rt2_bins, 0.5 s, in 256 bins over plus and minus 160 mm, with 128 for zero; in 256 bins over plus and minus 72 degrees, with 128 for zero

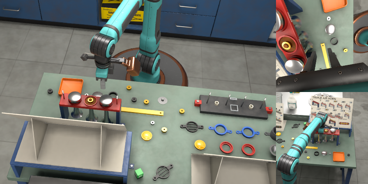R 569 -233 183, 0 0 -100, -100 9 0, 35. Camera 1609 -147 1374, -64 4 -77, 0 100 5

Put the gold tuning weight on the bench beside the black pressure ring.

0 184 96 124 128 128 128 174
